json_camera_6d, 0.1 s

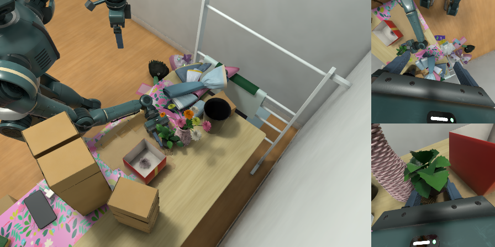R -89 81 1303, 49 87 -6, -83 44 -35, 54. L -239 -332 1031, -8 51 86, -9 -86 50, 110. Camera 1197, 8 -51 -86
{"right": {"position": [-0.089, 0.081, 1.303], "rotation": [0.274, -0.219, -0.936, -0.826, 0.444, -0.346], "gripper": 0.054}, "left": {"position": [-0.239, -0.332, 1.031], "rotation": [-0.993, 0.040, -0.115, -0.093, -0.859, 0.503], "gripper": 0.110}}

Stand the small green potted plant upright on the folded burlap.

{"right": {"position": [-0.089, 0.083, 1.306], "rotation": [0.271, -0.221, -0.937, -0.826, 0.446, -0.344], "gripper": 0.049}, "left": {"position": [-0.239, -0.332, 1.031], "rotation": [-0.993, 0.040, -0.115, -0.093, -0.859, 0.503], "gripper": 0.110}}
